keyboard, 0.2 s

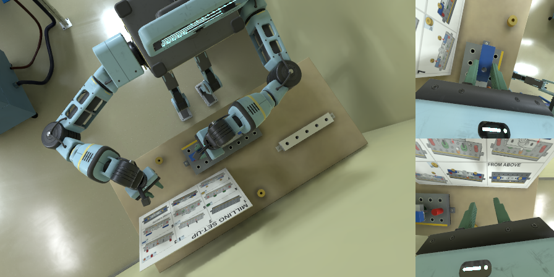R -214 1066 -54, 28 91 -29, -71 -1 -70, 39. L -45 1080 92, -37 90 -23, -53 0 85, 28. Base. Camera 1199, -2 99 13, 100 2 0

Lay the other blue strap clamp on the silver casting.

L> a1 f5 s1 x28
